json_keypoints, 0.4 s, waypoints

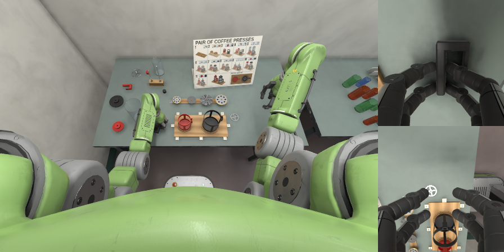R 483 -375 261, 0 0 -100, -100 -1 0, 34, tips 19 -25 147, 18 25 147, -18 25 147, -18 -25 147. L 473 181 15, -1 0 -100, 27 96 0, 11, tips 19 13 147, 18 -14 147, -18 -13 146, -18 14 146. Base. Head 0 66. Camera 92 -1 853, 41 0 -91, 0 -100 0
{"right": {"points": [482.7, -374.5, 380.9, 509.7, -374.3, 260.9, 456.1, -374.8, 260.8], "thumb": [18.8, -24.8, 146.7], "index": [18.4, 24.8, 146.7], "middle": [-18.4, 24.8, 146.8], "ring": [-18.4, -24.8, 146.8]}, "left": {"points": [474.3, 181.5, 134.6, 477.5, 196.3, 14.5, 469.1, 166.1, 14.7], "thumb": [18.6, 13.2, 146.5], "index": [18.4, -14.1, 146.5], "middle": [-18.4, -13.5, 146.3], "ring": [-18.4, 14.0, 146.2]}, "base": [0.0, 0.0, 0.000], "head": [0.000, 1.152]}

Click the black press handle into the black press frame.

{"right": {"points": [483.9, -374.9, 380.6, 510.4, -374.7, 260.5, 456.6, -374.7, 260.7], "thumb": [18.8, -24.7, 146.8], "index": [18.4, 25.2, 146.8], "middle": [-18.4, 25.2, 146.9], "ring": [-18.4, -25.2, 146.9]}, "left": {"points": [474.4, 181.6, 133.7, 479.7, 203.3, 13.6, 467.0, 159.3, 13.9], "thumb": [18.6, 21.4, 146.4], "index": [18.4, -20.4, 146.4], "middle": [-18.4, -19.5, 146.2], "ring": [-18.4, 22.0, 146.0]}, "base": [-0.1, 0.1, 0.000], "head": [0.001, 1.150]}
